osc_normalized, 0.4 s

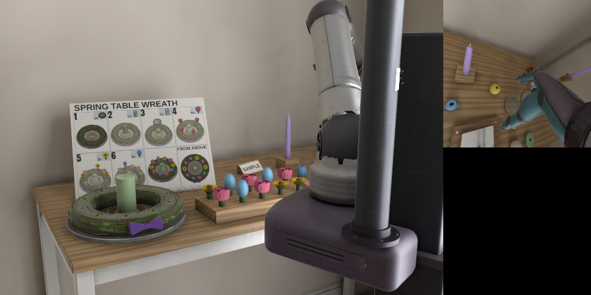R 393 -614 998, 0 0 -100, 60 -80 0, 96, tips 15 -12 123, 24 106 124, 6 106 125, -10 41 66, -22 39 60. Base. Camera -348 844 1273, 64 -74 -23, -76 -65 -1

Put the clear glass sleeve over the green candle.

[-0.199, -0.442, -0.080, 0.003, 0.000, -0.322, -1.00, 0.000, 0.000, 0.000, 0.000, 0.000, 0.000, 0.000, 0.000, 0.000, 0.000, 0.000, 0.000, 0.000, 0.000, 0.000, 0.000, 0.000, 0.000]
